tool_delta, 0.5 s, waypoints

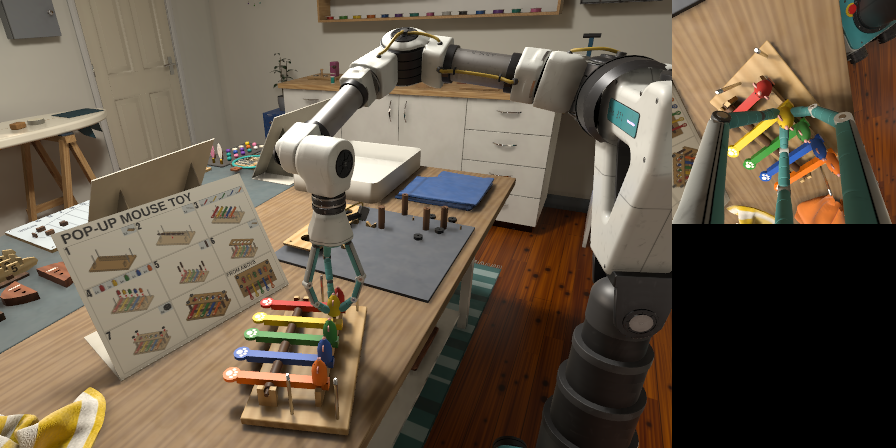R -27 513 702, -1 100 -1, 17 -1 -98, 18, tips 0 -13 197, 15 9 199, -14 8 199. Base. Camera 612, -2 44 90, 100 4 0

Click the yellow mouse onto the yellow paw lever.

R500498513495499501538t500535485i449473468m550472468 B500500500
